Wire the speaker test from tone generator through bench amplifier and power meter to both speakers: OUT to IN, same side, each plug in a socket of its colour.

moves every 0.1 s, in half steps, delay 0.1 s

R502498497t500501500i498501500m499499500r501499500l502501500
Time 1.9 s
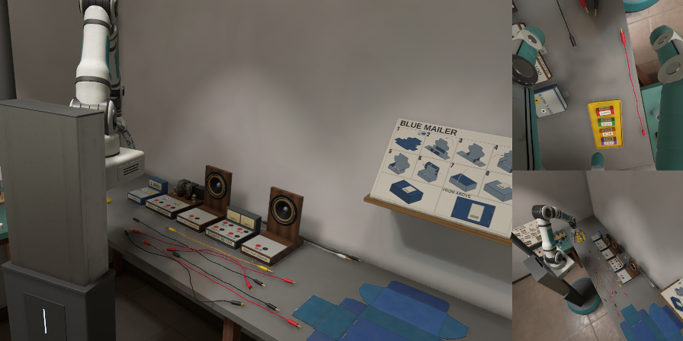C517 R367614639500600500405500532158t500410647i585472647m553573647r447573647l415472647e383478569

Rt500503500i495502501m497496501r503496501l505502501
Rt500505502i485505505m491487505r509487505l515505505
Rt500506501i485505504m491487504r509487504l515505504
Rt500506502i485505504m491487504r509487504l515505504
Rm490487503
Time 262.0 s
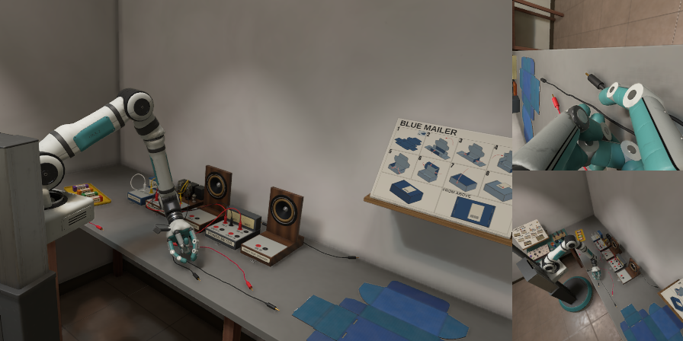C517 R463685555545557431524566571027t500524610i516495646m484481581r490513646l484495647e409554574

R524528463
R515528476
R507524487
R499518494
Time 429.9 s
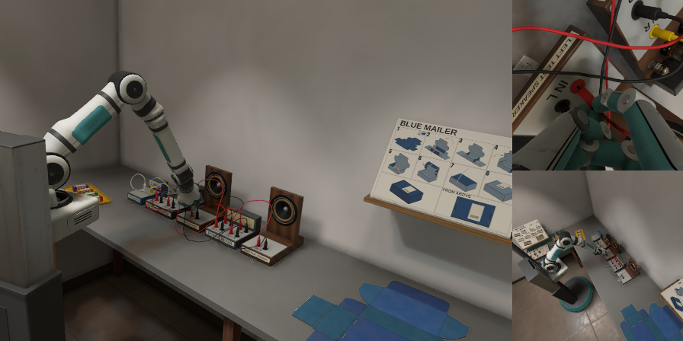C517 R449672649509579560568451554022t500524609i506496643m484482582r493506643l484495647e403538570

R498510499
R498514496
R499518494
R499518494
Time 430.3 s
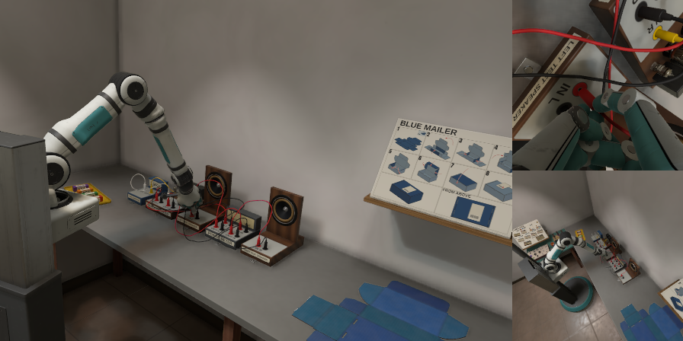C517 R448674648509579560568451554022t500524610i507496643m484481581r493506643l484495647e404539571

R497522493
R497524493
R499524492
R497528493
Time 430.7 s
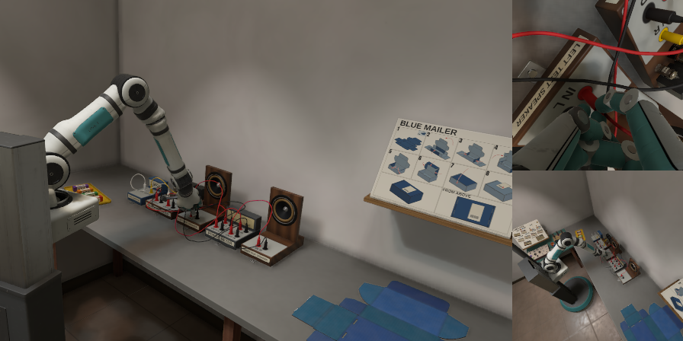C517 R449676648509579561568450554022t500524609i509499643m484482582r495509643l485495647e405541571

R497530493
R498530496
R498528496
hold
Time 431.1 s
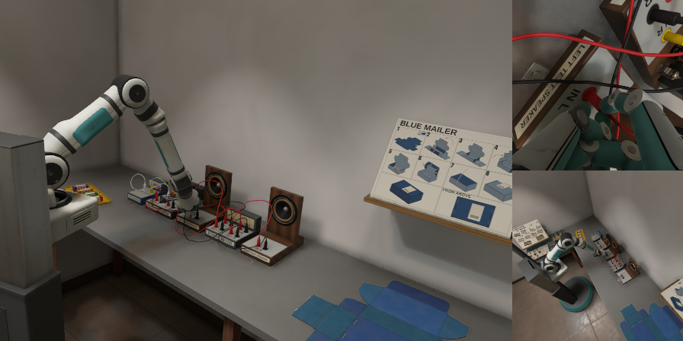C517 R448677647509578562568450554024t500524610i512502643m484481581r498512643l485495647e405542571

hold
R498524499
R499518502
R499510504
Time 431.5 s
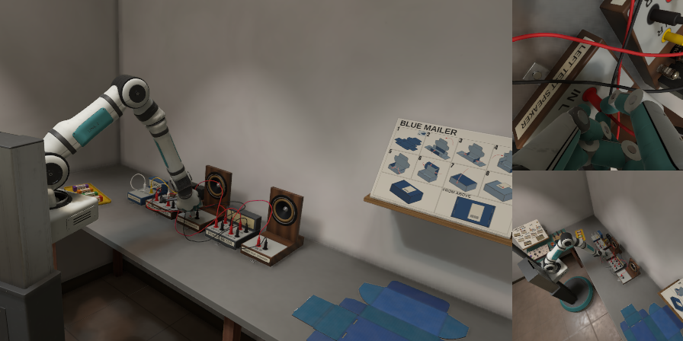C517 R448677647509578562568450554024t500524609i511502643m484482582r498512643l485495647e405541571

R500504507
R500498507
R499494504
R499494502
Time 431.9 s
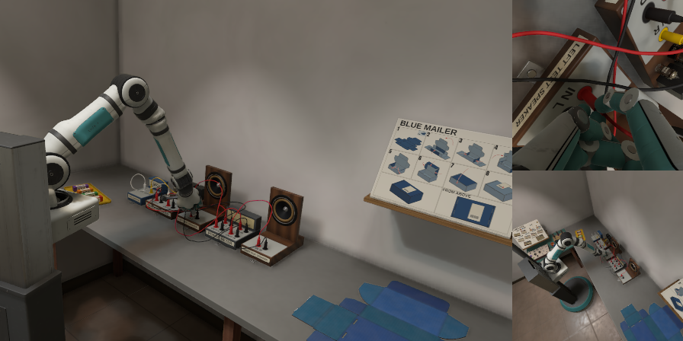C517 R449676648509579561568451554022t500524609i508497643m484482581r494507643l485495647e405541571

hold
R498496499i490507493
Rl500500499
Rr510492492
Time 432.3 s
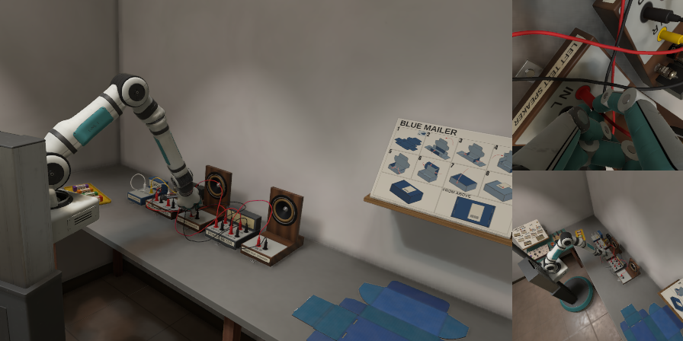C517 R448676648509579560568451554022t500524609i507496643m484482582r493507643l484495647e404540571

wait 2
Ri506498500r496505500
hold
Ri506498500r496505500
Ri507498501r496505500
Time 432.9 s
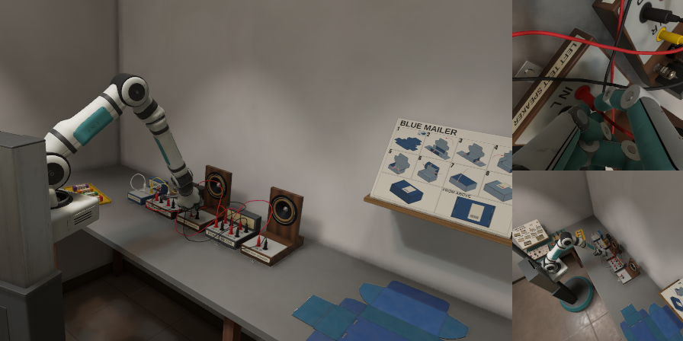C517 R448675649509579560568451554025t500524610i510495642m484481581r491510642l484495646e404540571

Ri506499502r498504501
Ri504499502r499502501
Ri501500501
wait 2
Ri500501502r501500502
R500498497i500501502r502499502
R498494489
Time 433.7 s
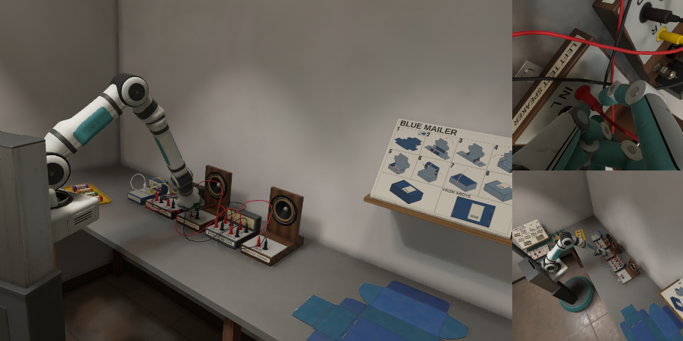C517 R448675649509579560568451554028t500524609i516494645m484482581r489514644l484495646e404540571

R495486479i499501501r501499502
R490472466
R481458454r500500501
R472444453
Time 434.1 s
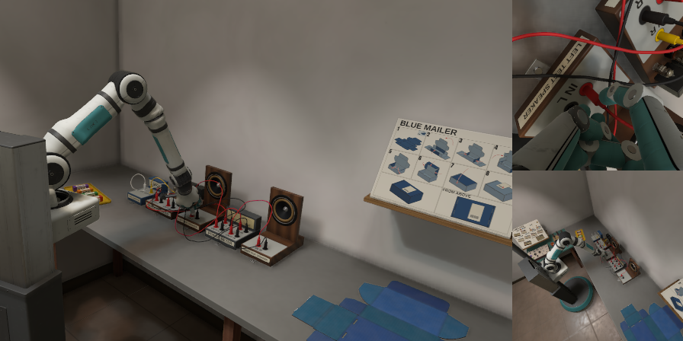C517 R447671643509579560568451554027t500524609i516495647m484482582r490513647l484495646e401534566

R463434456
R457430457
R455432456
R453438449
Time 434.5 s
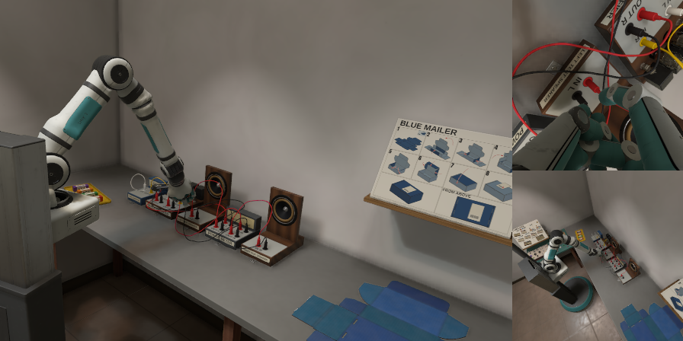C517 R439657634509579560568451554027t500524609i516495647m484482581r490513647l484495646e390522555

R450446440
R447458433
R448468431
R458480445
